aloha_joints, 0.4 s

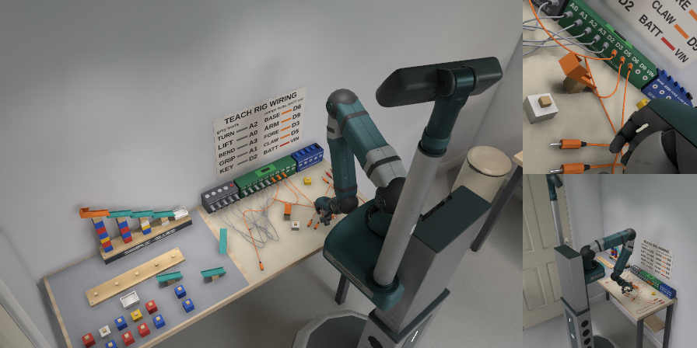R joints 17 69 138 -64 0, 367 -78 45, 0 0 -100, 95 -30 0, 14, tips 17 26 106, 17 68 108, 6 43 74. Torso joints 796. Base. Camera -348 838 1449, 53 -45 -71, -63 -77 1
[0.298, 1.205, 2.408, -1.120, 0.007, 0.15, 0.017, 0.026, 0.106, 0.017, 0.068, 0.108, 0.006, 0.043, 0.074, 0.796, 0.000, 0.000, 0.000]

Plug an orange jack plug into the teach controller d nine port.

[0.281, 1.288, 2.345, -1.142, -0.002, 0.16, 0.017, 0.025, 0.106, 0.017, 0.069, 0.108, 0.006, 0.043, 0.074, 0.796, 0.000, 0.000, 0.000]
